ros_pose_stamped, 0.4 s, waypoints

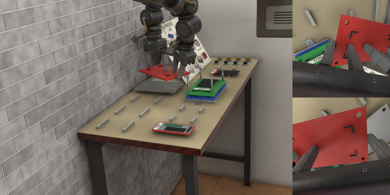R 570 -12 139, -5 3 -100, 86 -51 -6, 110. L 456 54 138, 35 -20 -91, 79 -46 40, 27. Base. Camera -76 1378 569, 43 -84 -35, -90 -43 -9
right_pose: {position: {x: 0.5700, y: -0.0120, z: 0.1389}, orientation: {x: -0.868, y: -0.496, z: 0.015, w: 0.025}}
right_gripper: {position: 0.1100}
left_pose: {position: {x: 0.4559, y: 0.0539, z: 0.1376}, orientation: {x: 0.849, y: 0.487, z: 0.103, w: 0.180}}
left_gripper: {position: 0.0273}
base: {forward: 0.0000, left: 0.0000, turn_left: 0.000}

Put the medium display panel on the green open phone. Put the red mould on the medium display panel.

right_pose: {position: {x: 0.5660, y: -0.0074, z: 0.1383}, orientation: {x: -0.867, y: -0.497, z: 0.021, w: 0.032}}
left_pose: {position: {x: 0.4601, y: 0.0534, z: 0.1387}, orientation: {x: 0.846, y: 0.487, z: 0.108, w: 0.187}}
left_gripper: {position: 0.0256}
base: {forward: -0.0240, left: 0.0012, turn_left: -0.110}
